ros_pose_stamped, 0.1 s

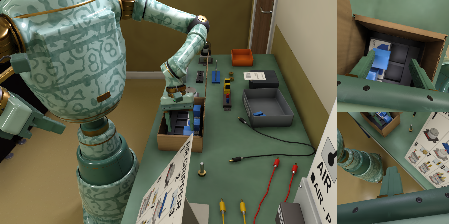R 452 -286 333, 0 62 -79, 100 1 0, 0. L 427 116 58, 27 -20 -94, -82 -55 -11, 70. Base. Camera 906 -416 642, -58 57 -58, 74 67 -7
right_pose: {position: {x: 0.4519, y: -0.2859, z: 0.3334}, orientation: {x: -0.666, y: -0.670, z: -0.231, w: 0.232}}
right_gripper: {position: 0.0000}
left_pose: {position: {x: 0.4271, y: 0.1157, z: 0.0582}, orientation: {x: 0.865, y: -0.472, z: 0.169, w: 0.026}}
left_gripper: {position: 0.0705}
base: {forward: 0.0000, left: 0.0000, turn_left: 0.000}

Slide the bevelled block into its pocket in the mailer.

right_pose: {position: {x: 0.4518, y: -0.2858, z: 0.3335}, orientation: {x: -0.666, y: -0.670, z: -0.231, w: 0.232}}
left_pose: {position: {x: 0.4255, y: 0.1141, z: 0.0587}, orientation: {x: 0.865, y: -0.472, z: 0.167, w: 0.028}}
left_gripper: {position: 0.0704}
